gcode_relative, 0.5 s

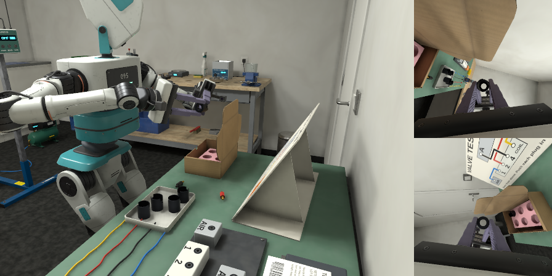R 537 -119 254, 49 83 -26, -31 -11 -95, 34. L 540 -82 249, 38 -92 -5, 39 11 92, 34. Base. Camera 913 -985 479, -35 87 -33, 93 37 0

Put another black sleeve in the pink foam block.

T1 G91 G1 X0.0 Y0.0 Z-0.3 A0.0 B0.0 C0.0 S49.0
T2 G91 G1 X0.0 Y0.0 Z0.0 A0.0 B0.0 C0.0 S23.8
